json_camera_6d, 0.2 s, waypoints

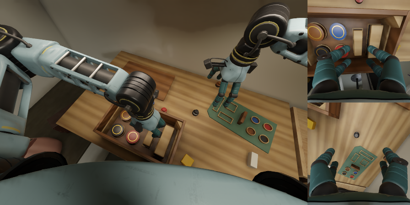R 237 -50 444, 0 50 86, 8 -86 50, 109, tips 18 -63 131, 19 63 131, -19 63 131, -19 -62 131. L -17 93 442, 8 52 85, 91 31 -28, 38, tips 19 27 131, 19 -27 131, -19 -27 131, -19 27 131. Base. Camera 1356, 0 -50 -87
{"right": {"position": [0.237, -0.050, 0.444], "rotation": [-0.997, -0.069, 0.041, 0.080, -0.861, 0.502], "gripper": 0.109, "thumb": [0.018, -0.063, 0.131], "index": [0.019, 0.063, 0.131], "middle": [-0.019, 0.063, 0.131], "ring": [-0.019, -0.062, 0.131]}, "left": {"position": [-0.017, 0.093, 0.442], "rotation": [0.408, -0.799, 0.442, 0.909, 0.310, -0.278], "gripper": 0.038, "thumb": [0.019, 0.027, 0.131], "index": [0.019, -0.027, 0.131], "middle": [-0.019, -0.027, 0.131], "ring": [-0.019, 0.027, 0.131]}, "base": [0.000, 0.000, 0.000]}

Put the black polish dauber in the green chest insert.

{"right": {"position": [0.237, -0.048, 0.446], "rotation": [-0.996, -0.077, 0.044, 0.089, -0.863, 0.498], "gripper": 0.106, "thumb": [0.018, -0.059, 0.131], "index": [0.019, 0.059, 0.131], "middle": [-0.019, 0.060, 0.131], "ring": [-0.019, -0.059, 0.131]}, "left": {"position": [-0.017, 0.090, 0.441], "rotation": [0.408, -0.798, 0.444, 0.909, 0.312, -0.274], "gripper": 0.038, "thumb": [0.019, 0.027, 0.131], "index": [0.019, -0.027, 0.131], "middle": [-0.019, -0.028, 0.131], "ring": [-0.019, 0.026, 0.130]}, "base": [0.000, 0.000, 0.000]}
